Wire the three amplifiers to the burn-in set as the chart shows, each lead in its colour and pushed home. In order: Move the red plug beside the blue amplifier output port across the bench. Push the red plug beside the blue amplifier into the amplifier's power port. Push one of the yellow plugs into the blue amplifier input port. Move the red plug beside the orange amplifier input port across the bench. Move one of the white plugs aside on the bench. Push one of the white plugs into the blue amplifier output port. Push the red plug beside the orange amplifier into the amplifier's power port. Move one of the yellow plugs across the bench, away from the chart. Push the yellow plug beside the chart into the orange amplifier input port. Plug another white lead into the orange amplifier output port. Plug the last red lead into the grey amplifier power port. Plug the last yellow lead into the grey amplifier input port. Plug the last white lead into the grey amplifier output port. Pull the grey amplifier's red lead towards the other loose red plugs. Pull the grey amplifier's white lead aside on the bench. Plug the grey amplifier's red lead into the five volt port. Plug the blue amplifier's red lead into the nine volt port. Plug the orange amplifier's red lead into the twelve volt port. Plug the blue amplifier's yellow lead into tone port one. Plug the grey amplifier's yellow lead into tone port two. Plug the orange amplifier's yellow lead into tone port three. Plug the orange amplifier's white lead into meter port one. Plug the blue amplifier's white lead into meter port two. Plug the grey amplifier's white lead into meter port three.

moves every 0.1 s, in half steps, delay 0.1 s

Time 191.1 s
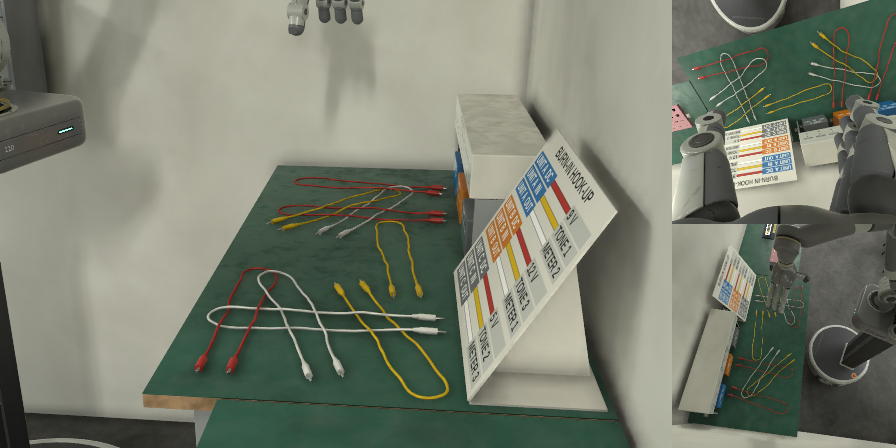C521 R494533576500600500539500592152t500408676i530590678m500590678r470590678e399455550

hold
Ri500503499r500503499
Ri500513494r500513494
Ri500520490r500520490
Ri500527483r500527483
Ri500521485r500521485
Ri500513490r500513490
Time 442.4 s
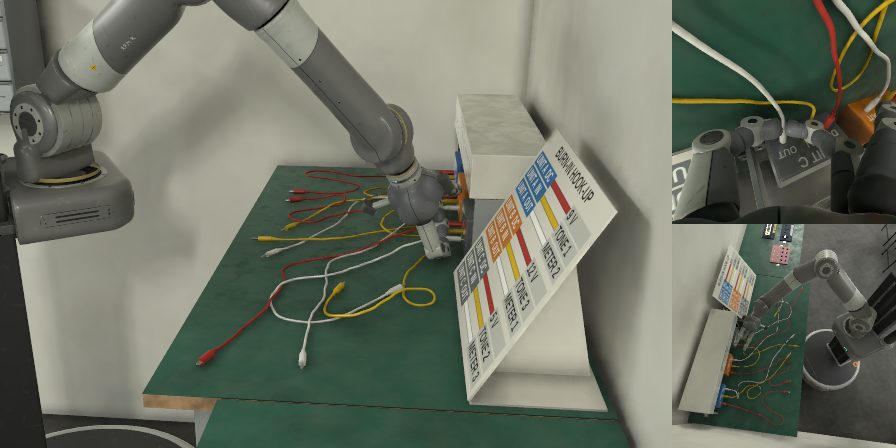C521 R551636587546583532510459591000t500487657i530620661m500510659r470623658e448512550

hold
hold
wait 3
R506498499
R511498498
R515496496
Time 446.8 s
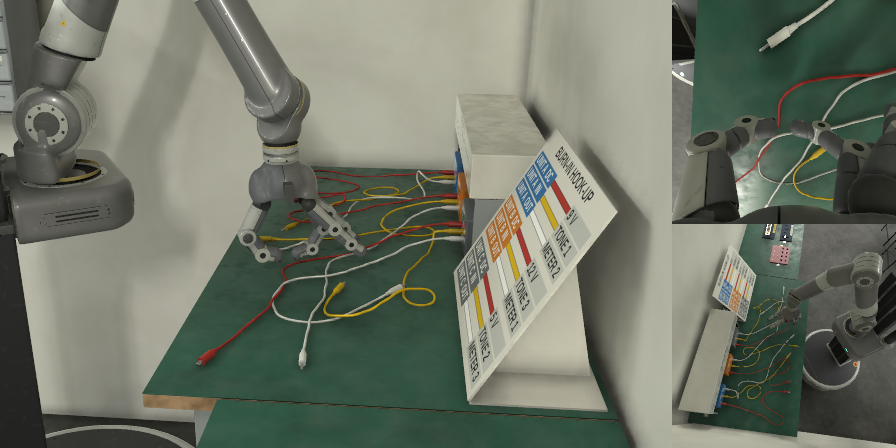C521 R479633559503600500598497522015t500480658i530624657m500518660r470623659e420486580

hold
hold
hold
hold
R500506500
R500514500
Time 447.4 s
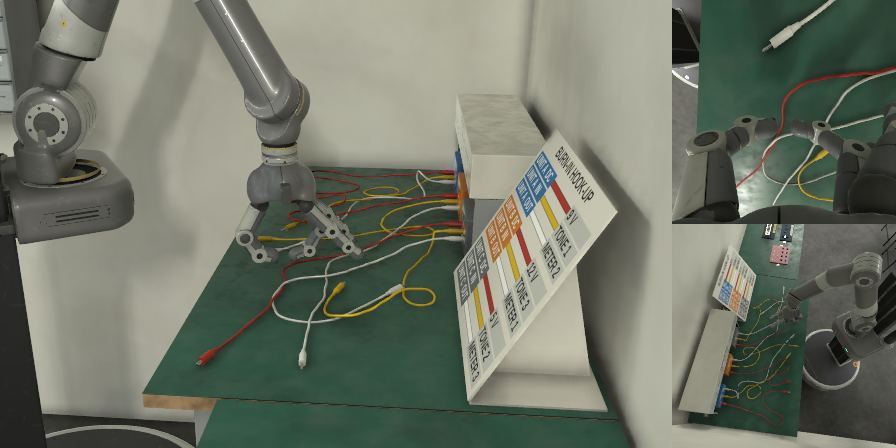C521 R478633559502600500598498520015t500480658i530624657m500518660r470623659e420486580

R500522500
R500524500
R500522500
R500518500
R498514499
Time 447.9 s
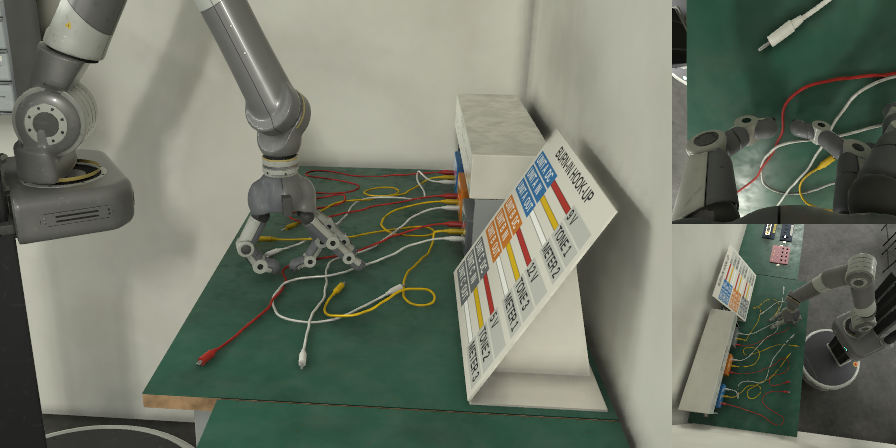C521 R478639559501600500598499520015t500480658i530624657m500518660r470623659e425488579

R500508500
R500502500
hold
hold
Rt500503500m500495500r500502498
hold
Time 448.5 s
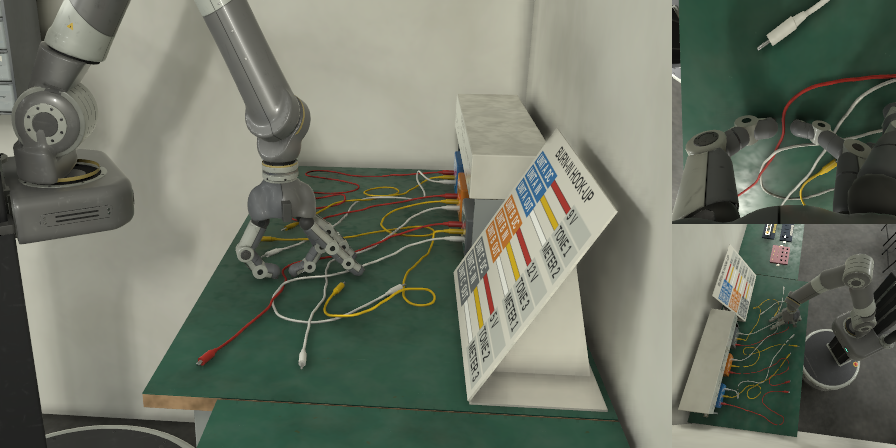C521 R478640559501600500598499520015t500480658i530624657m500518660r470623659e426489579

Rt500504500m500495500
Rt500504500m500495500
Rt500504500m500495500
Rt500504500m500495500
Rt500504500m500496500
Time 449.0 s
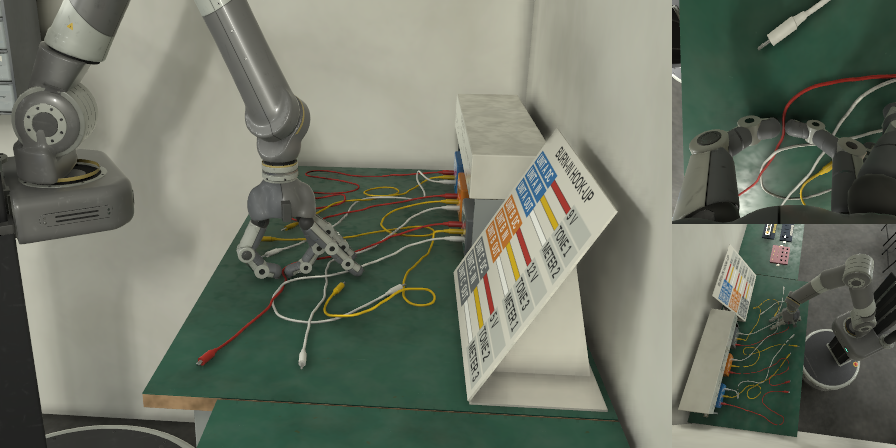C521 R478640559501600500598499520003t500484658i530624657m500511660r470622659e426489579

Rt500504500
Rt500504500m500494500
Rt500505500
hold
Rt500503497m500494496r500502498
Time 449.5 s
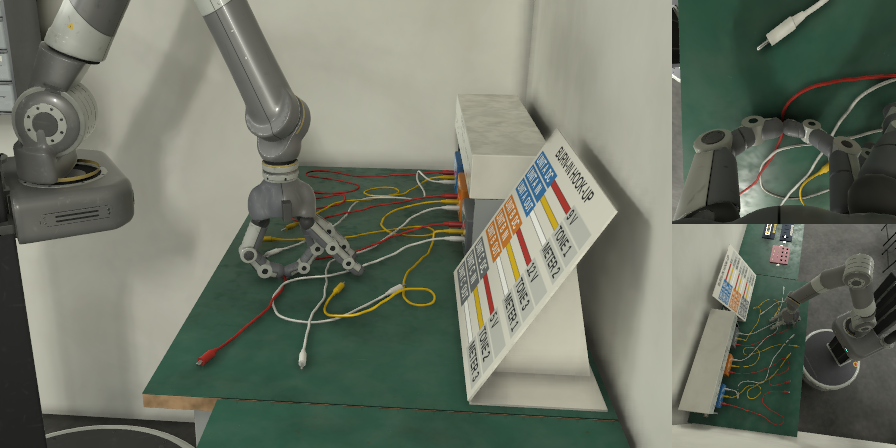C521 R479640559502600500598498520000t500488659i530624657m500507661r470622659e426489579

Rt500510493i500498502m500483489r500499501
Rt500516489i500495504m500475481r500496504
Rt500518488i500493506m500472479r500493506
Ri500492506r500491507
R499500502i500492506r500492506
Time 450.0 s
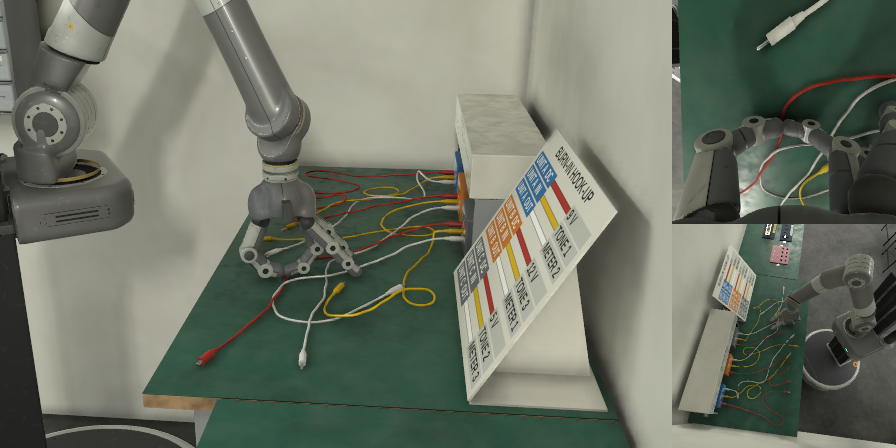C521 R479640559502600500598498520000t500488659i530620660m500506661r470618663e426489579

R499492504i500492505m500473479r500493505
R498486513i500492505r500493505
R498482523i500492505
R499480534i500494504r500496502
R500478543i500494504r500498501
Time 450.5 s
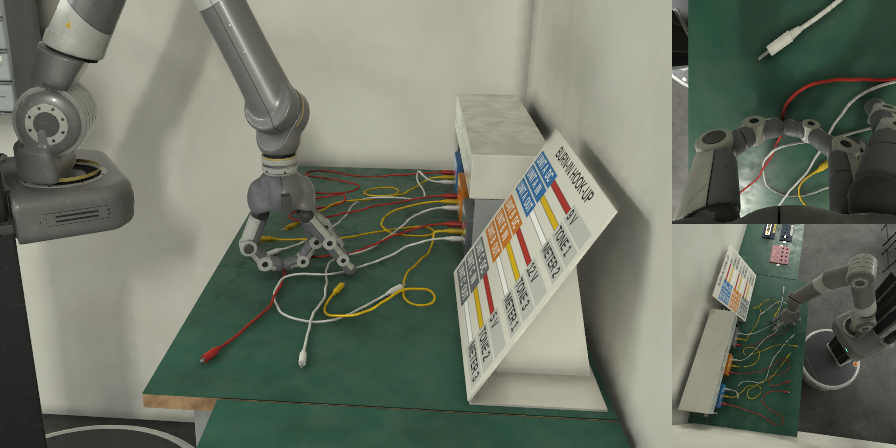C521 R478638562502600500598498520000t500488659i530608668m500506661r470609670e423488581

R500478550i500494503r500498501
R503478550i500494503r500495503
R506476549i500494503
R507476550
R507476550i500496502
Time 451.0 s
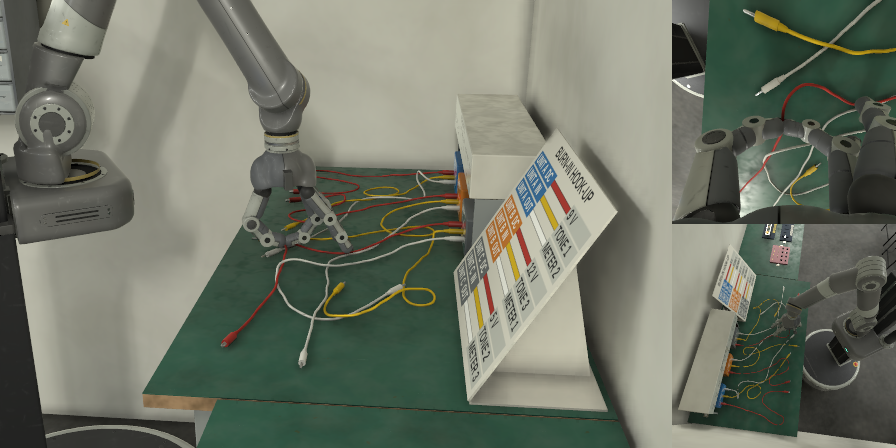C521 R479631575502600500598498520000t500488659i530599674m500506661r470603673e416485585

R506476549i500497502
R506476549r500499500
R506478549
R507482550r500498500
R509486552r500497501
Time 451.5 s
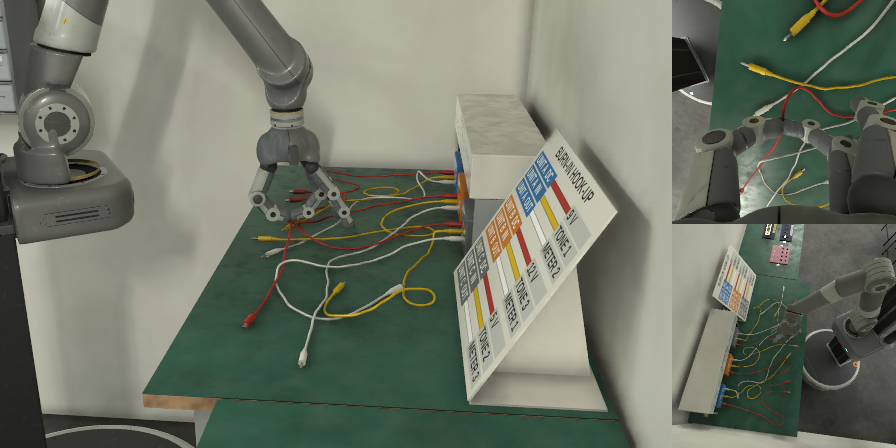C521 R480625589502600500598498520000t500488659i530595676m500506661r470601674e411483588

R510486553r500496502
R510486553r500496502
R510488553
R510488553
R509488552
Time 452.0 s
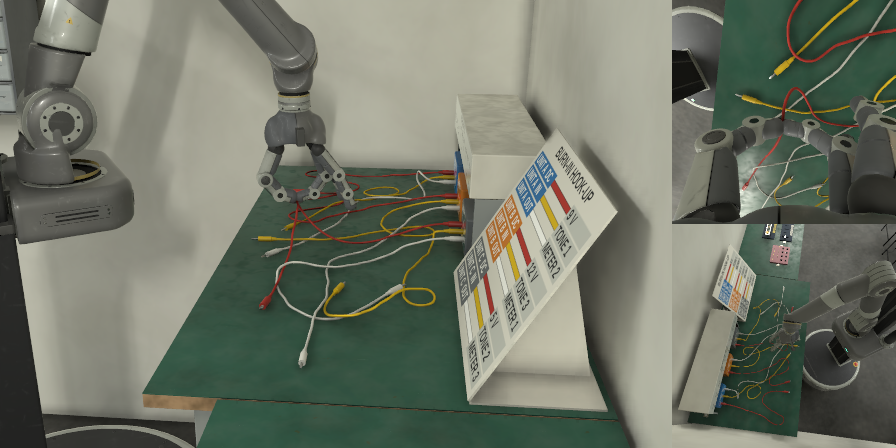C521 R483621604502600500598498520000t500488659i530595676m500506661r470596676e411484592

R510490553r500499500
R510498553
R514508551
R514514551
R512516551
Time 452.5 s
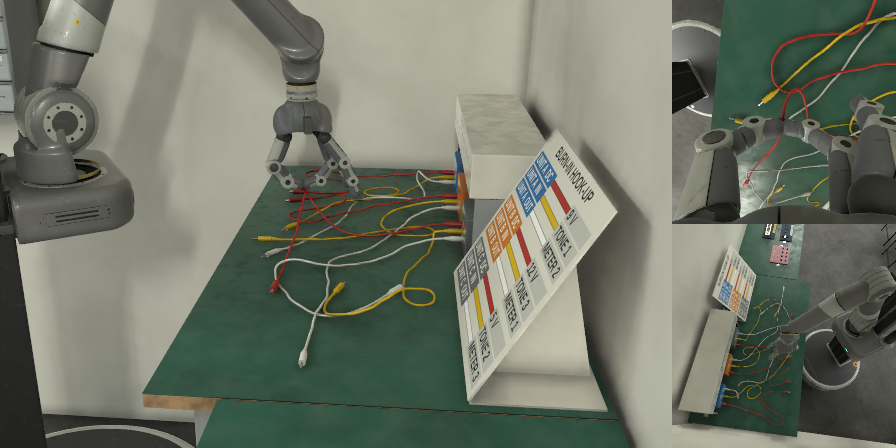C521 R486620619501600500598499520000t500488659i530595676m500506661r470594676e414485597

R512516551
R512516551
R512522547
R510532540
R508538536
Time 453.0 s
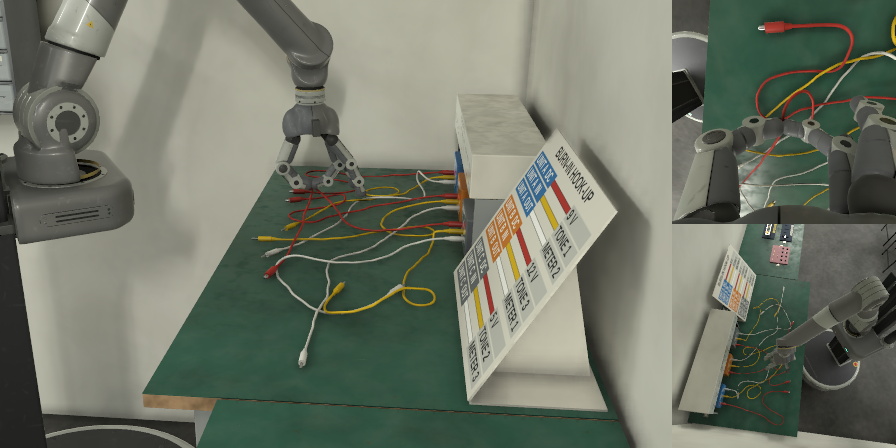C521 R490625633501600500598499520000t500488659i530595676m500506661r470594676e420490605

R508540533
R507538528
R506532519
R505522514
R503512510
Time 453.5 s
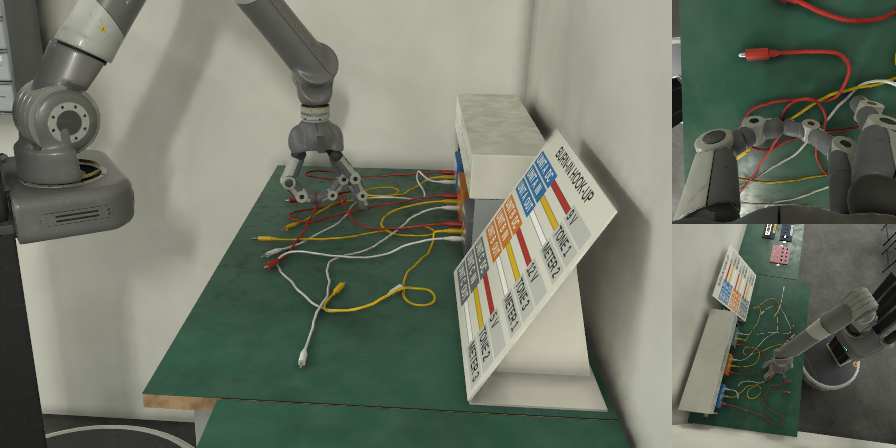C521 R492635641501600500598499520000t500488659i530595676m500506661r470594676e427496612

R501506506
hold
R499502502
hold
hold
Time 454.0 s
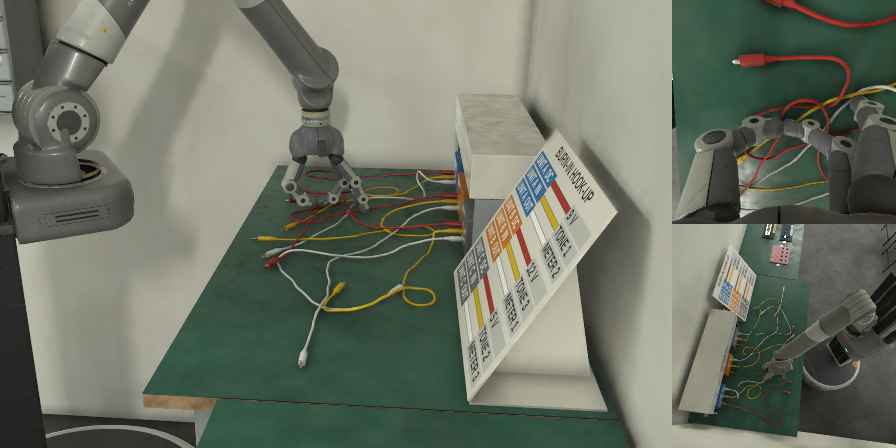C521 R492637642502600500598498520000t500488659i530595676m500506661r470594676e428497613

Rt500515489i500503499m500476482r500503499
Rt500506494i500514493m500489490r500514493
Rt500496498i500521487m500506497r500519489
Rt500492499i500522486m500512499r500521487
Rt500491500i500516489m500513500r500518487
Rt500494501i500510492m500508502
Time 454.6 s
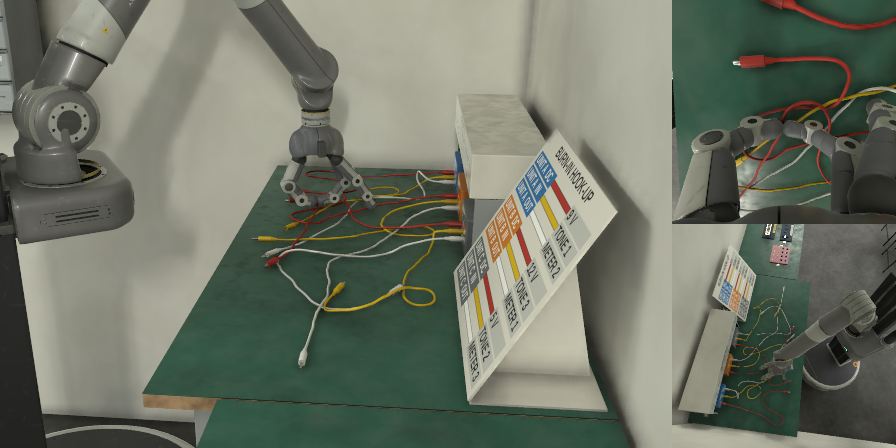C521 R492637642502600500598498520002t500485657i530615665m500511659r470613666e428497613

hold
Rr500504496
R501494498m500499500
R501482498
R496474489498504499500r500504496
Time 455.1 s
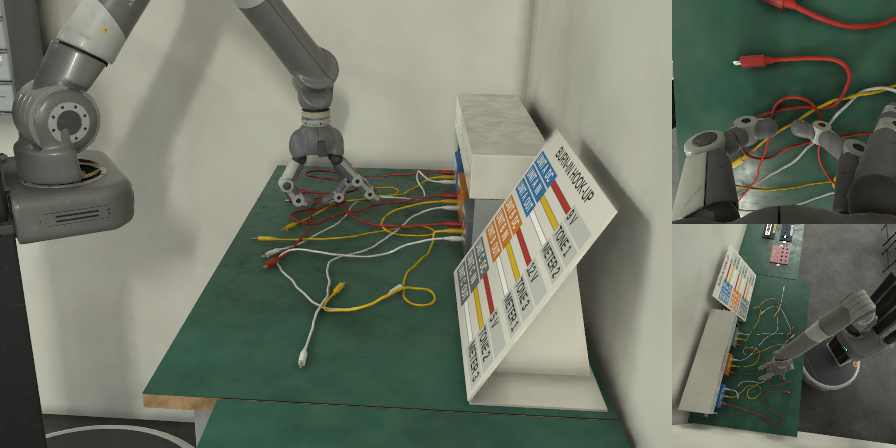C521 R492637642502600500598498520016t500479658i530625657m500519660r470622659e428497613

R490476470494508498500
R486484449490514497500
R480494430487520498500r500503497
R477500415484524498500
R474502405482526497500
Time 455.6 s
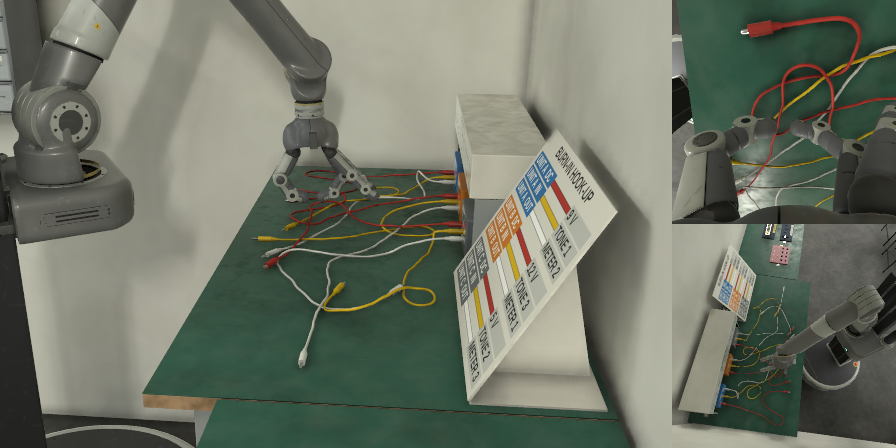C521 R489632631504600493599497510015t500479658i530625657m500518660r470622660e422492611

R473502402480526497500
R472502401478528499500
R473500402480528500500r500503497
R473500400479528502500
R473502400479528502500
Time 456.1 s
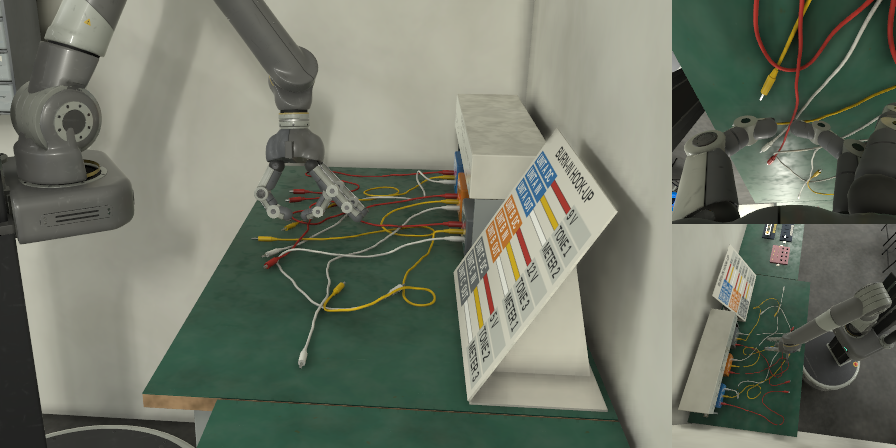C521 R482632604501597476599495484015t500479658i530625657m500518660r470621660e417490609

R475502404479526502500r500503497
R477500410480524503500
R481500423482522504500
R485502436486518505500r500503497
R489502452489514504500
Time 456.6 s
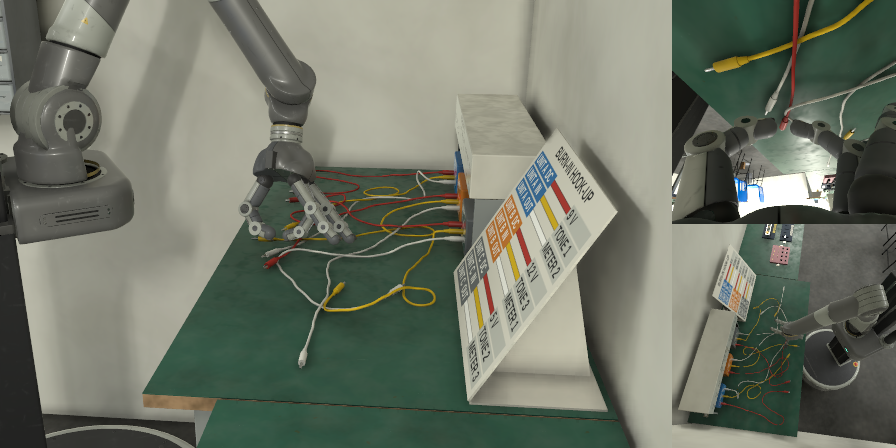C521 R474632578491591460592492461015t500479658i530625657m500518660r470619662e419491611

R491502466493510502500r500503497
R494502481494506501500r500507494
R497500490
Rr500507493
Rr500503497
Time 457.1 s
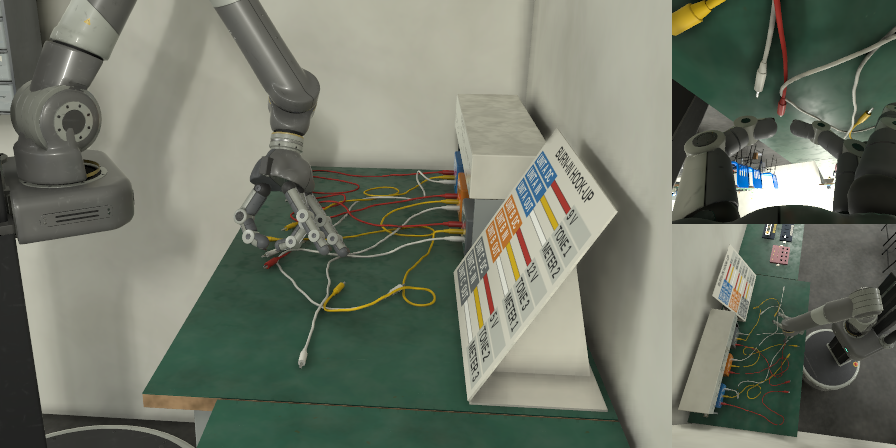C521 R472632570486589456588491454015t500479658i530625657m500518660r470622659e422493612

Rr500502498
Rr500502498
Rr500504496
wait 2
R500508500500504500500
R498516499500508500500
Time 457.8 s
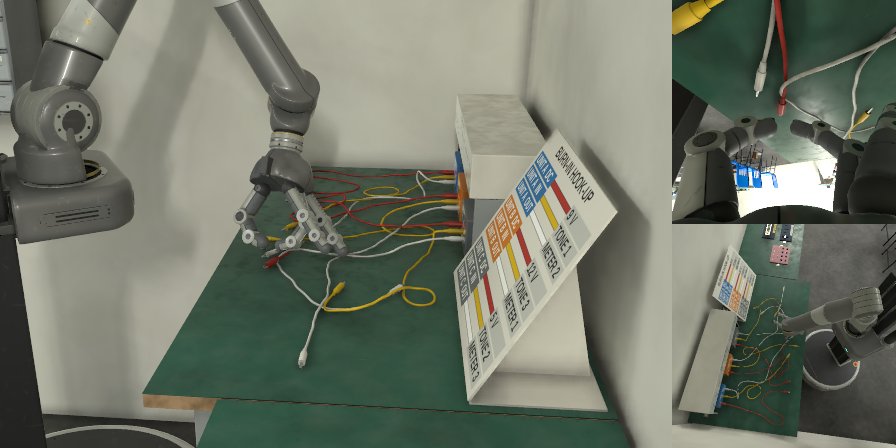C521 R472632570486589456588491454015t500479658i530625657m500518660r470622660e422493612

R497522498500508500500
R497524498500508500500
R498522499
R500518500
R500512500
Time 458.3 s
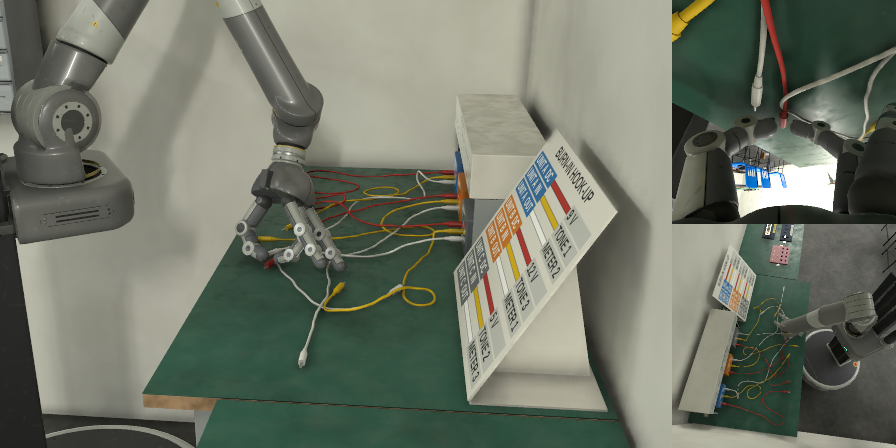C521 R472639569483588457585491449015t500479658i530625657m500518660r470622660e427497614

R500508500
hold
hold
Rt500500501
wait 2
Rt500504501m500495500r500503497
hold
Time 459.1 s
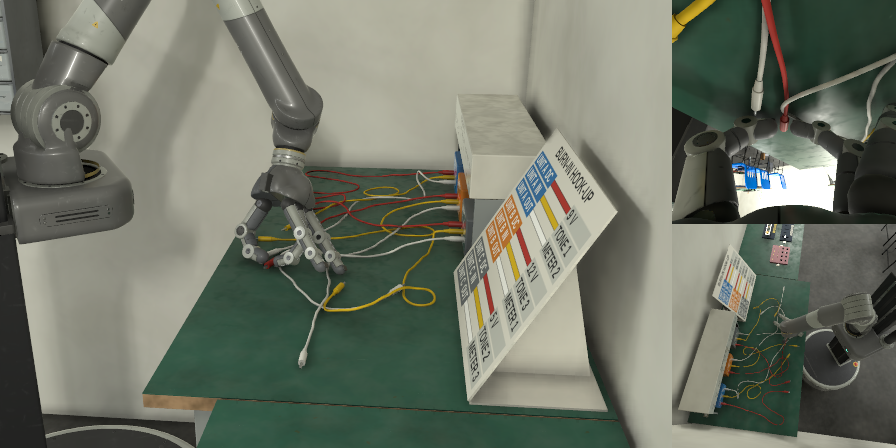C521 R472640569483589457586492449015t500480657i530625657m500518660r470622660e428498615

Rm500494500
Rt500504500m500494499
Rt500504500m500494500
Rt500499500m500499500
Rt500505497i500498502m500491494r500502498
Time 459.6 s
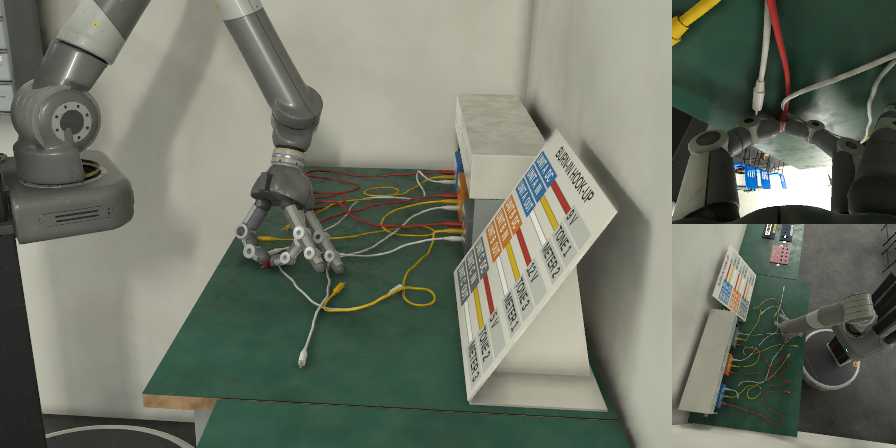C521 R471639569483589457586492449005t500483658i530625657m500511661r470621660e428497614

Rt500511493i500495505m500482487r500498501
Rt500516491i500491507m500476483r500495504
Ri500492507r500494505
Rt500517490i500492506m500475483r500495503
R502498501i500492506r500496502
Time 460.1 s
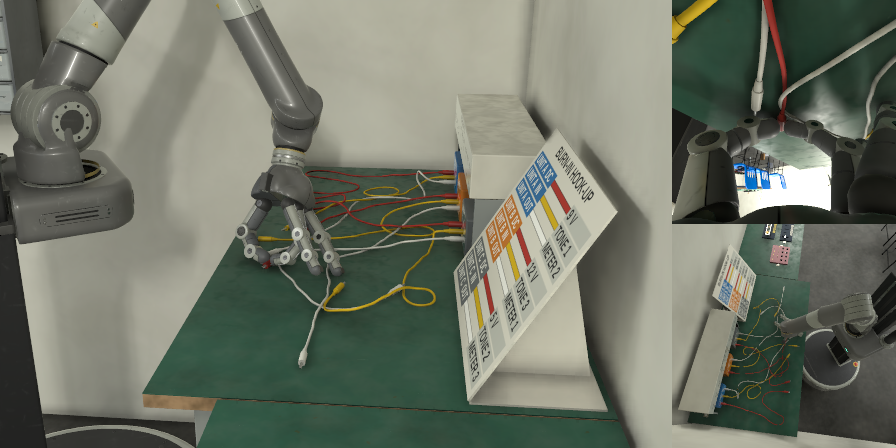C521 R472639569483589457585491449004t500483658i530619662m500510660r470613667e428498615

R502492504r500496502
R503488510t500517489i500492506r500492505
R506484512i500492505r500492505
R507480510t500516490i500492505m500477484r500492504
R507480508t500513492i500492505m500481488r500494503
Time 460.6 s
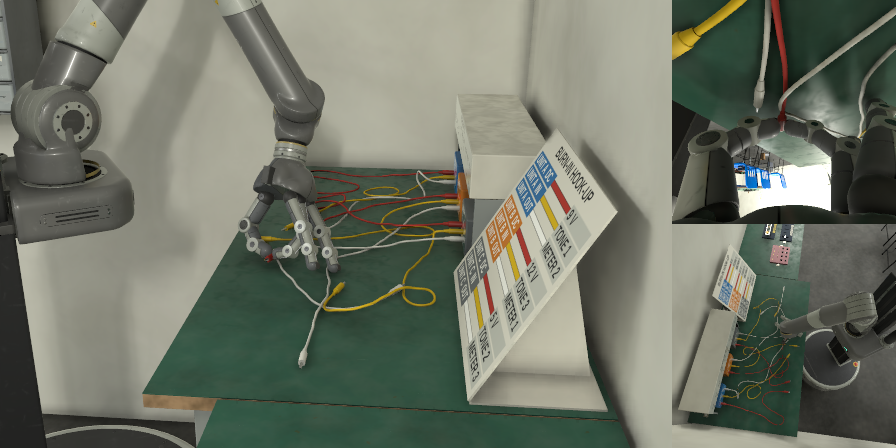C521 R473636571483589457585491449004t500483658i530608669m500510660r470602673e426496614

R504484505t500509494i500492505m500487492r500494503
R500492503t500508495i500492504m500488493r500495502
Ri500496502
Ri500498501
Ri500498501
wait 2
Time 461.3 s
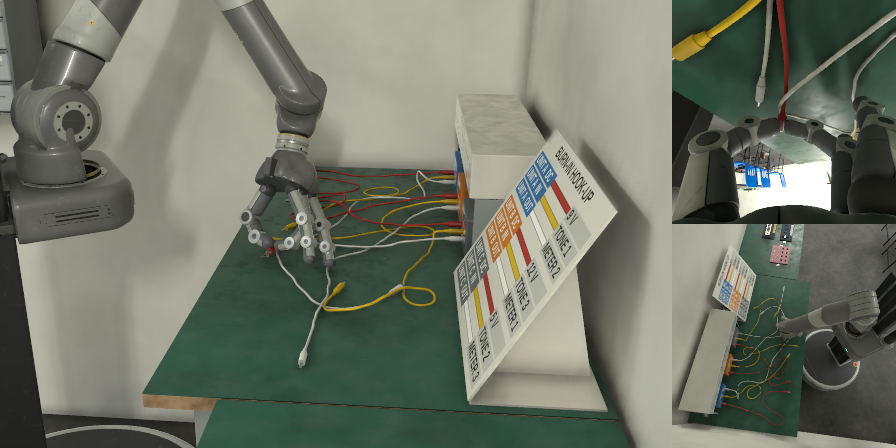C521 R473634572483589457585491449004t500483658i530597676m500510660r470594677e424495614

Ri500514492r500514492
Ri500516491r500516491
Ri500515490r500516491
Ri500513490r500515490
Ri500512491r500514490
Ri500512490r500512491
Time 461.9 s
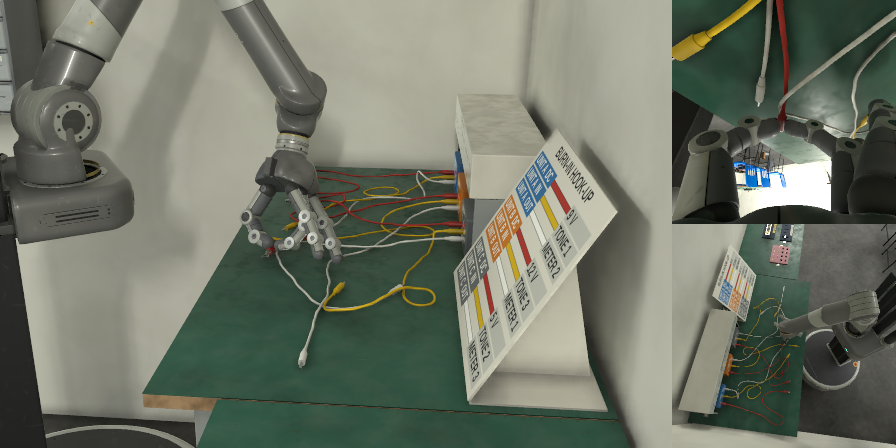C521 R473634572483589457585491449004t500483658i530615665m500510660r470613666e424495614

Ri500507494r500508493
hold
hold
R506498499500494500500
R514500498500486500500
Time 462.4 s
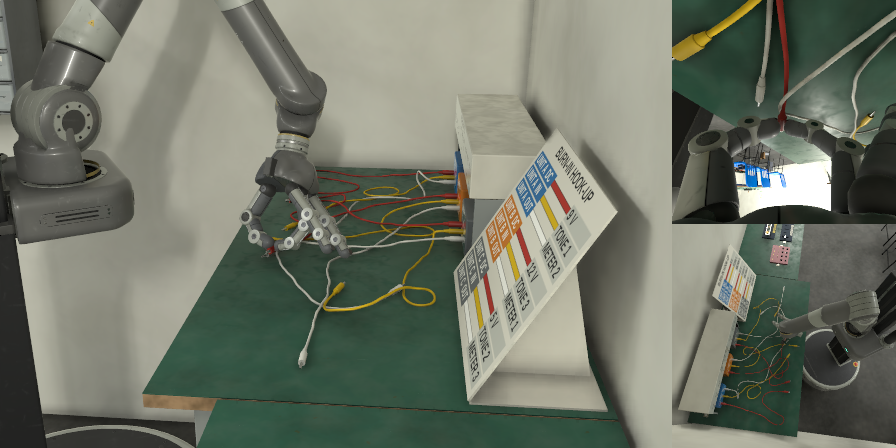C521 R473634572483589457585491449004t500483658i530626655m500510660r470626656e424495614

R521500498500478500500
R528500499500472500500
R538500499501464498500
R546502499501460498500
R544508501500464500500
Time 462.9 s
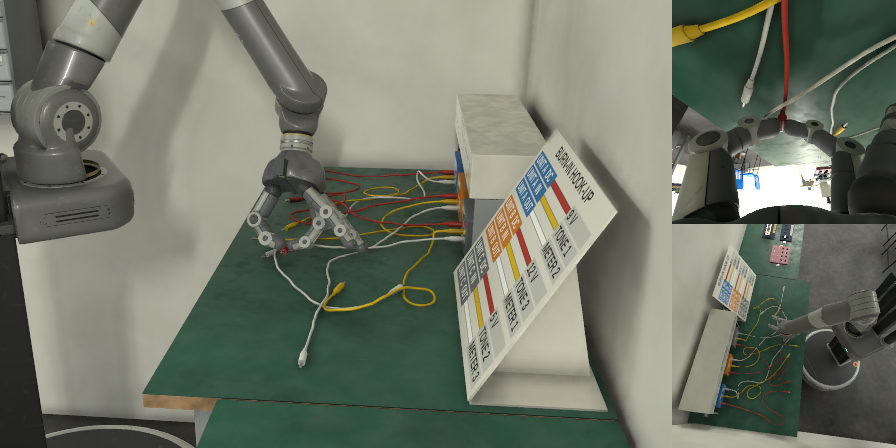C521 R481634572494589454595491470004t500483658i530626655m500510660r470626655e424495613

R539514502498470499500
R524522501498482499500
R507524500
R500518500501498498500
R500510500
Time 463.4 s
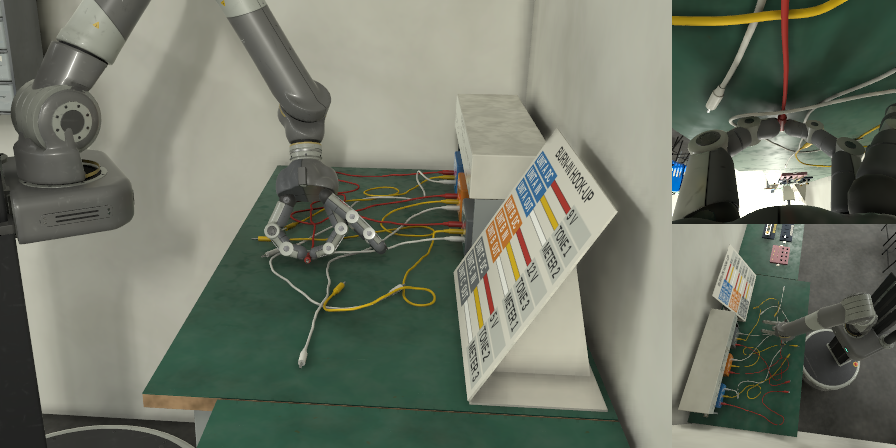C521 R489638572504588453599492492004t500483658i530626655m500510660r470626655e428498615

hold
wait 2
Rt500504498m500494497
Rt500499500m500499500
Rt500498500m500501500
Rt500497500m500503500
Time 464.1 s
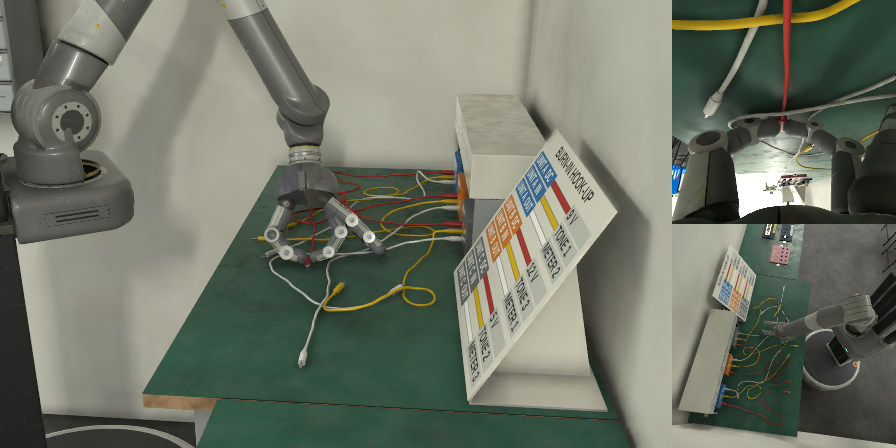C521 R489639572505589454599491493004t500483658i530626655m500510660r470626655e429498615

Rt500496500m500505500
Rt500495500m500508500
Rt500495501i500499501m500506500r500499501
Rt500496501m500503500
hold
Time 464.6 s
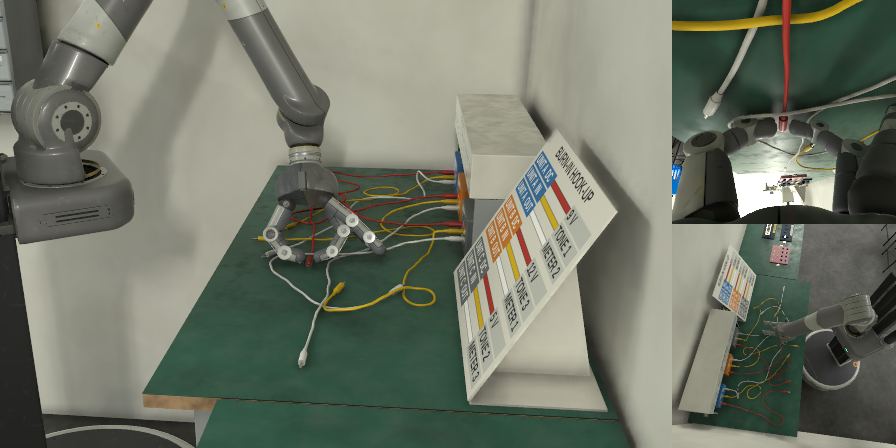C521 R489639572505589454599491493015t500479657i530626656m500517660r470626655e429498615

Rt500497501i500499501
R498494499
R498482499
R498474499502494501500t500502500
R496472502504482501500t500504500
R494476505508470499500
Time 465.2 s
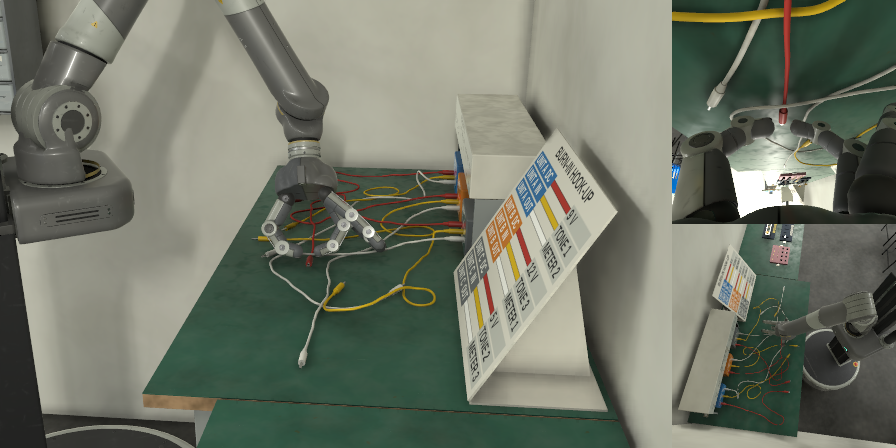C521 R489636572505589455600491495019t500476658i530625657m500518660r470625656e426496613

R488484506512458501500
R488492506514450505500
R489498504515444506500
R488500506514444508500
R491500506511450508500
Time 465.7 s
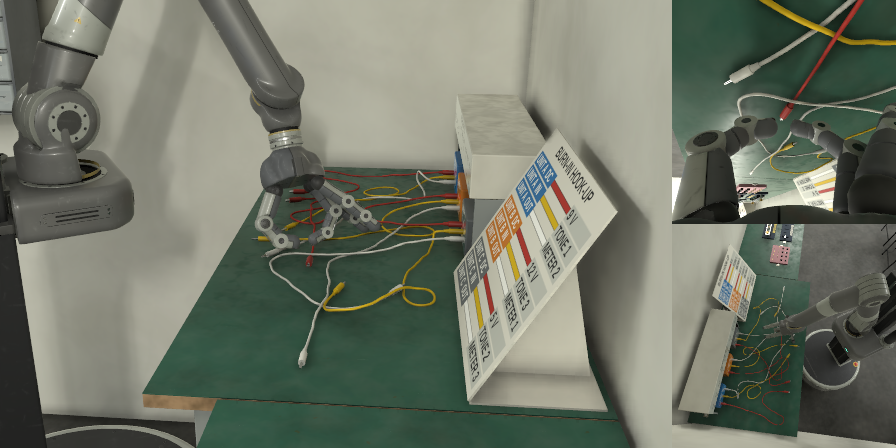C521 R487633574519594470593493536015t500480658i530625657m500518660r470625656e417487599

R492500507511454508500
R492502507510456510500
R489502504507456510500
R491502506509454512500
R492500507508450513500
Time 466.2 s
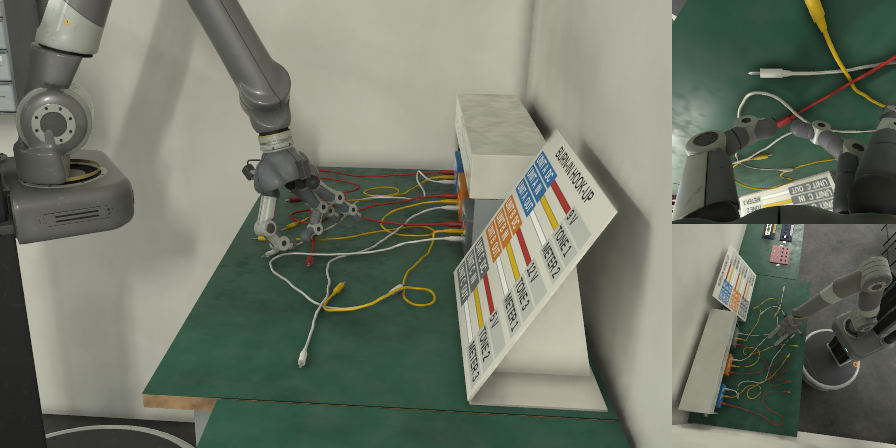C521 R484633576520597488568495574015t500480658i530625657m500518660r470625656e414484586

R492500507506448515500
R491502508505446516500
R491500508504444515500
R492500507502450514500
R495500506500460513500
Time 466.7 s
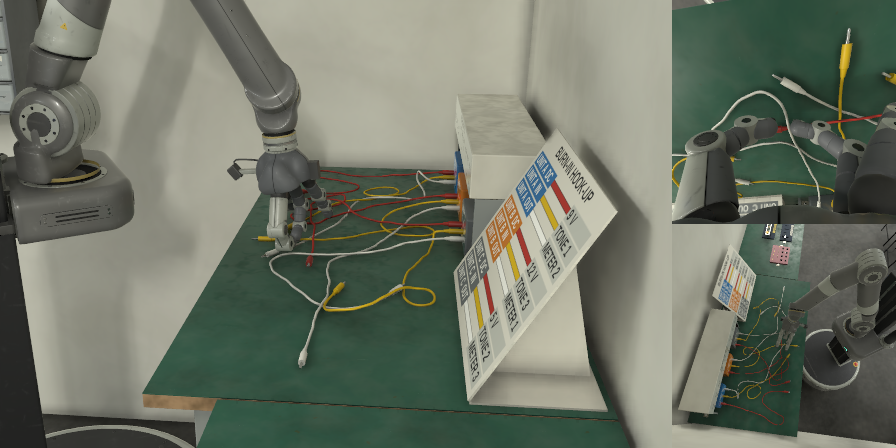C521 R481633578509600500523498597015t500480658i530625657m500518660r470625656e416485576

R495502506500470510500
R496500505500476507500
R498500503501486506500
R499500502500494503500
hold
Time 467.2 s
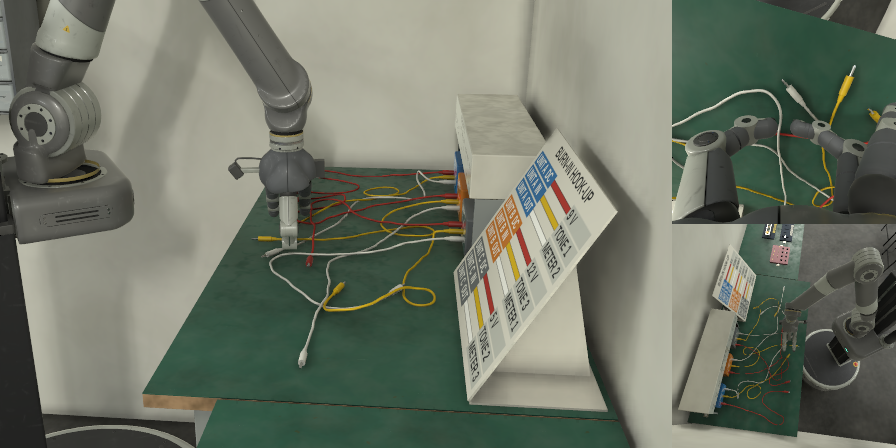C521 R480633580500600502495498600015t500480658i530625657m500518660r470625656e419486574

R500500500
R500500500500500500500
hold
hold
R501506498500496500500
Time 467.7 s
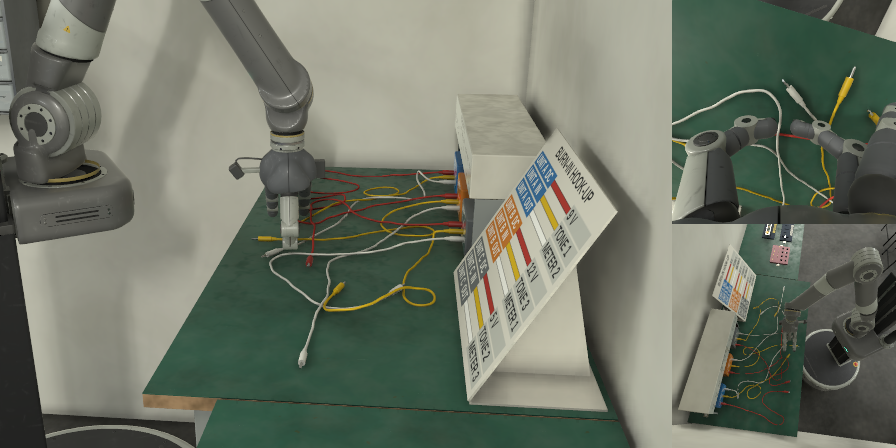C521 R480633580500600502494498600015t500480658i530625657m500518660r470625656e419486574

R501514496500492500500
R501522496500490500500
R501524496500490500500
R500524497500494500500
R501518498500496500500
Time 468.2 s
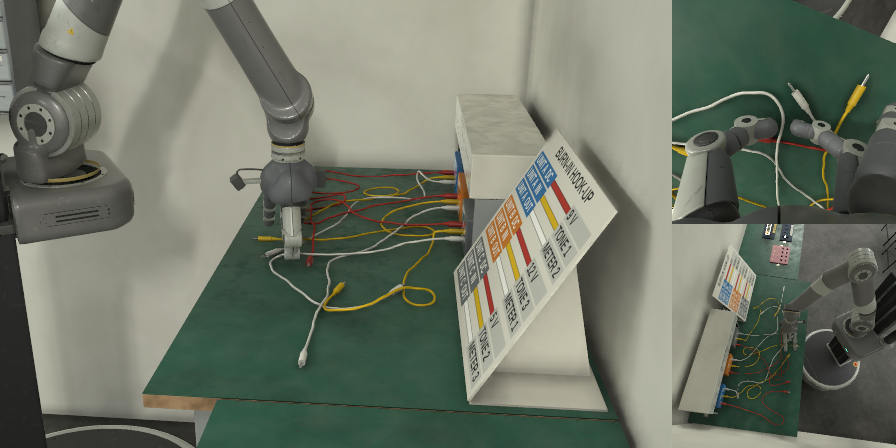C521 R480638579499600502486498599015t500480658i530625657m500518660r470625656e423488573

R500512500
R500508500
hold
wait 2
Rt500504500m500495500
hold
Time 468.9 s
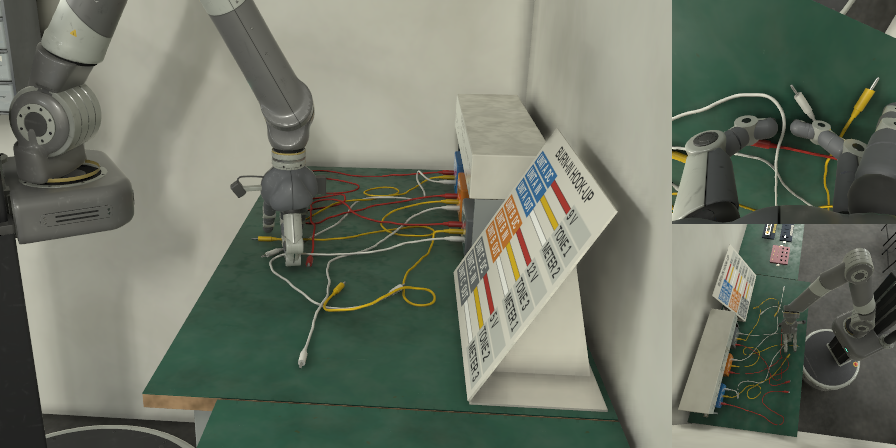C521 R480640579499600502485498599015t500480658i530625657m500518660r470625656e426489572

Rm500495500
Rt500504500m500495500
Rm500495500
Rt500504500m500495500
Rt500504500m500495500
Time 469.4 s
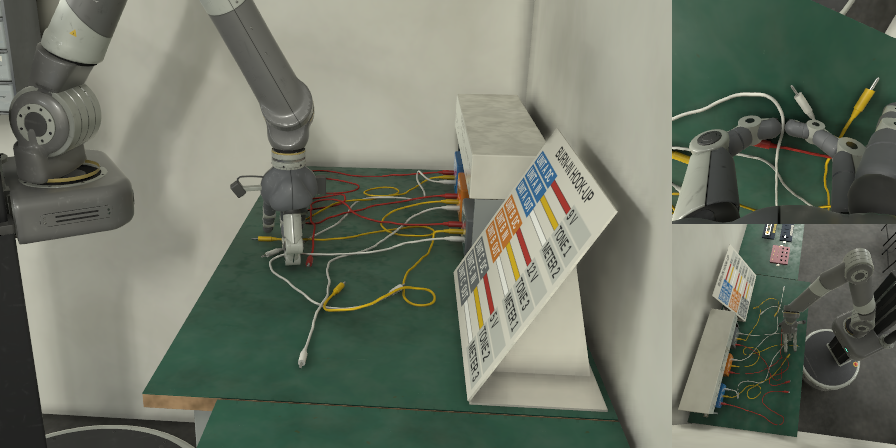C521 R480640579499600502485498599003t500484658i530625657m500511660r470625656e425489572

Rt500505500m500494500
Rm500494499
Rt500501499m500497498
Rt500507495i500498502m500487492r500496504
Rt500514491i500494505m500478485r500494505
Rt500518488i500491507m500473480r500493506
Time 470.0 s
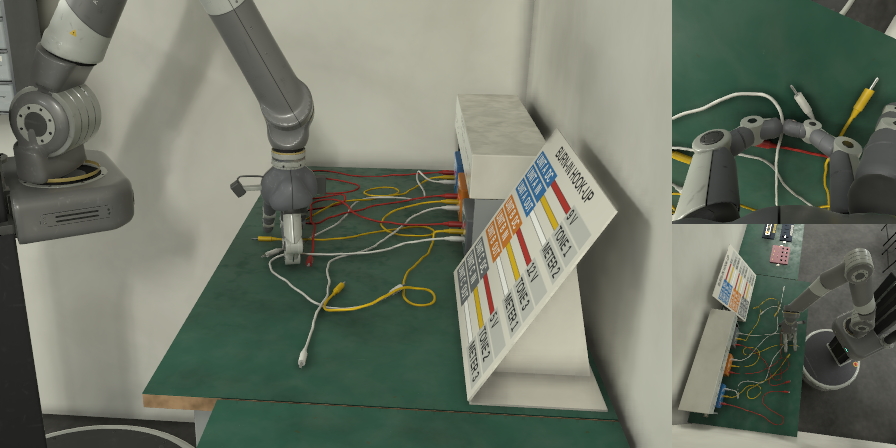C521 R480640579499600502485498599000t500487658i530624658m500506660r470623658e425489572

Rt500516490i500492506m500476482r500492506
Ri500492506r500492506
Ri500492506r500492506
R501496498i500492505r500492505
R500490497i500492505r500492505
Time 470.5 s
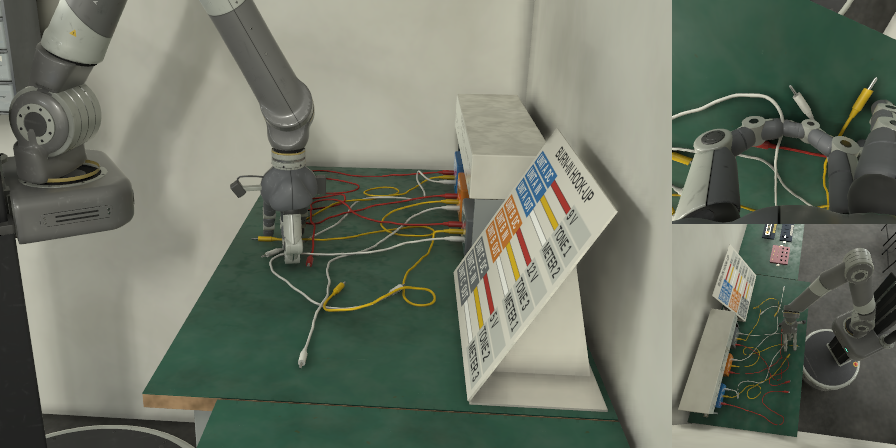C521 R480640579499600502485497599000t500489657i530615665m500505659r470615665e426489572

R500482497i500492505r500492505
R501472496i500492505r500492505
R500466487i500492505r500492505
R498464476i500492505r500492505
R496470465i500493504r500492504
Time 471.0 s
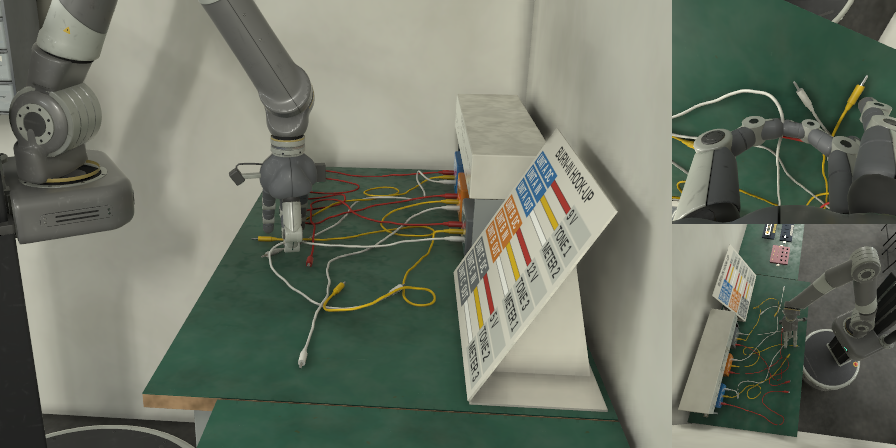C521 R480633577500600502485498599000t500489657i530602673m500505659r470602673e420487572

R497478458i500496502
R496486452
R494492448i500499500r500498501
R490502450i500499500
R486512449i500498500
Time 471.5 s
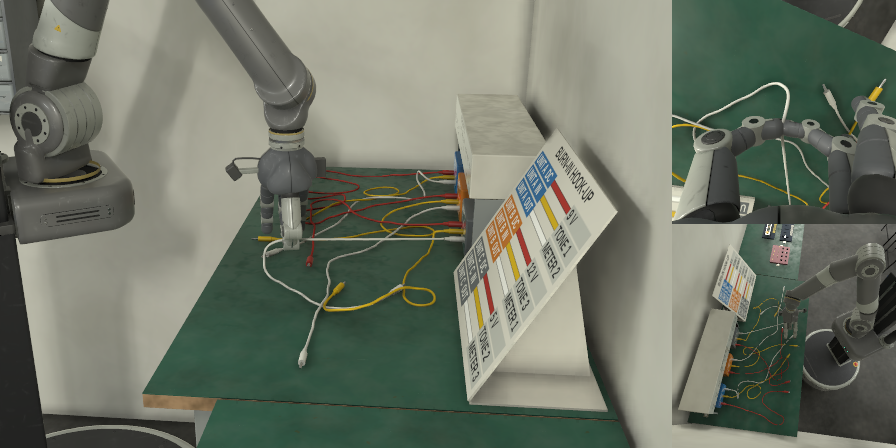C521 R480628564500600502484498599000t500489657i530596676m500505659r470595676e415485570

R484518448
R480524453
R479530462
R478530469m500475482
R477524478t500515490
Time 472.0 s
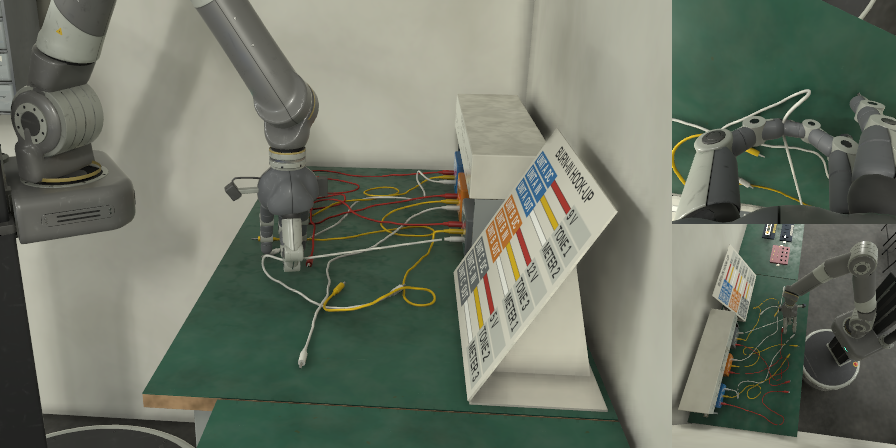C521 R481634554499600502484498599000t500489657i530595676m500506660r470595676e419487565

R476516482
R481510488
hold
R484504495
hold
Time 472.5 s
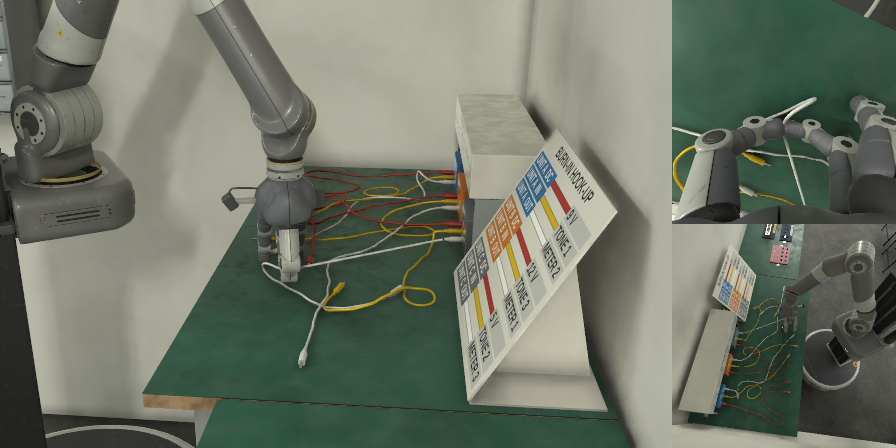C521 R480637551499600501484498599000t500490657i530595676m500507660r470595676e422489563

hold
R496504499
R506504505
R518504509
R529504512
